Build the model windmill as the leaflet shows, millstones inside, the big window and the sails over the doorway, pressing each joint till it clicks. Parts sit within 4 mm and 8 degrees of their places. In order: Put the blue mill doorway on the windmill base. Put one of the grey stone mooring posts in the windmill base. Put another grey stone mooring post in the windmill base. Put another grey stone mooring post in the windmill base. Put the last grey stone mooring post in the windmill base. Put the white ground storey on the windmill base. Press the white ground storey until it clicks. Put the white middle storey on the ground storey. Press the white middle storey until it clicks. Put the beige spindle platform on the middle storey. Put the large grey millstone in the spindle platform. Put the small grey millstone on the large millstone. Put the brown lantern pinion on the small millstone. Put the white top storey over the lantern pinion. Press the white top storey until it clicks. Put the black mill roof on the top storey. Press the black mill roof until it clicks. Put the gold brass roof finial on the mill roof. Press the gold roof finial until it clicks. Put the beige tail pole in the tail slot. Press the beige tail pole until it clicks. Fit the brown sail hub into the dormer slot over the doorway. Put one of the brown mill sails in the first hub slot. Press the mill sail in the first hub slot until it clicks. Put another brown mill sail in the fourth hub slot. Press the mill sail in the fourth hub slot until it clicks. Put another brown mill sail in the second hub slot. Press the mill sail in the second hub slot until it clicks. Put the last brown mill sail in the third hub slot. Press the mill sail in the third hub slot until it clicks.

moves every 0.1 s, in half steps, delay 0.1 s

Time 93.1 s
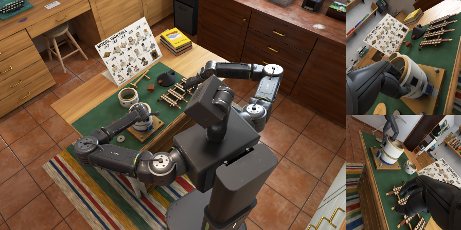C553 R519769489500600500401500516023t512521605i520557606m505558606r492534555l482533549e613719465 L453774448500600500528500404004t513471604i517454605m503456604r489455602l477439592e413717367

L502508501503496505500
L502510501502496504500
L500512500
L501514498
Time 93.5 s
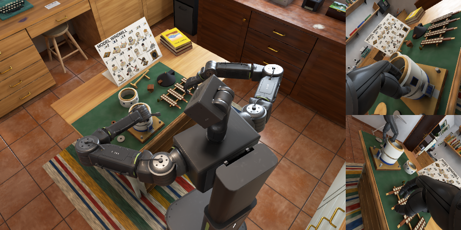C553 R519769489500600500401500516023t512521605i520557606m505558606r492534555l482533549e613719465 L453776449497600501530502405004t513471604i517454605m503456604r489455602l477439592e413718368

hold
hold
hold
hold
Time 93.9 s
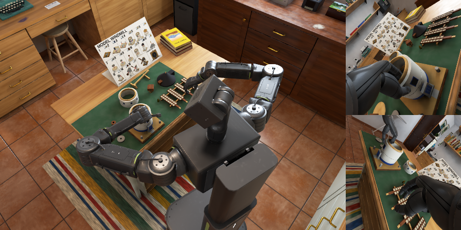C553 R519769489500600500401500516023t512521605i520557606m505558606r492534555l482533549e613719465 L453777449497600501531502405004t513471604i517454605m503456604r489455602l477439592e413719368

hold
Lt500489496r500501500
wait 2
Lt500494499i500504499m500501500
Lt501500500i500500501m500501500r500500499
Lt500501500i500499500m500499500r500499500l500499500
L501498498t500501500i500499500m500498500r500498500l500498500
